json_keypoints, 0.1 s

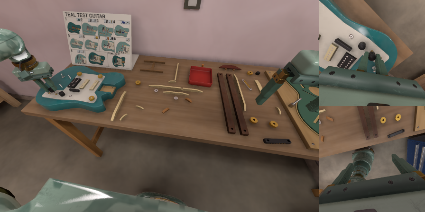R 393 -265 1120, 0 0 -100, 0 -100 0, 110. L 474 591 948, 0 0 -100, -46 89 0, 20. Base. Head 10 52. Camera 143 13 1359, 61 11 -79, 17 -98 0
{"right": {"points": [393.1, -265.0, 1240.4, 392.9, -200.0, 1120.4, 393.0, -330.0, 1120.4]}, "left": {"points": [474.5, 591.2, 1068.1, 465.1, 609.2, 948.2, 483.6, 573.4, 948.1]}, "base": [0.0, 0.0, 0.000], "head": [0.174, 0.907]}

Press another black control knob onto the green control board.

{"right": {"points": [393.1, -265.2, 1240.3, 393.0, -200.2, 1120.3, 393.1, -330.2, 1120.3]}, "left": {"points": [475.8, 591.5, 1063.5, 471.2, 600.6, 943.6, 480.4, 582.8, 943.5]}, "base": [0.0, 0.1, 0.000], "head": [0.173, 0.908]}
